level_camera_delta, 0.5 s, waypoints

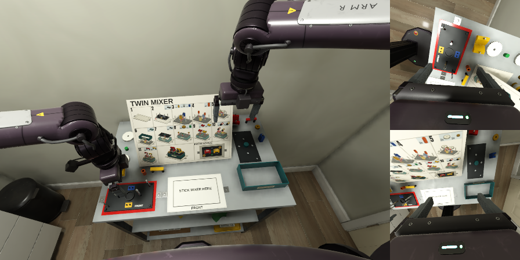R 127 397 376, 0 100 0, 100 0 8, 110. L -253 558 240, 0 100 0, -28 0 96, 110. Base. Head -4 51. Camera 694, 0 78 63, 100 0 0

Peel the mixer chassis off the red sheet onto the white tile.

R500500500 L496537473501522500500 B500500500
